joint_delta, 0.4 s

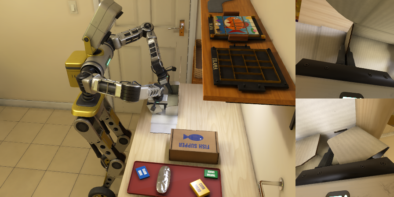R joints 100 31 -122 106 -77 38 -25, 407 -36 30, 0 44 -90, -100 2 0, 64. L joints 103 37 -125 114 -120 57 -91, 470 151 33, 43 0 -90, 0 -100 0, 2. Torso joints 413. Base. Camera 541 -1401 1060, -12 81 -57, 99 12 -4

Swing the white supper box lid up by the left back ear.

R464485520429531516438500 L492496497486515493488515
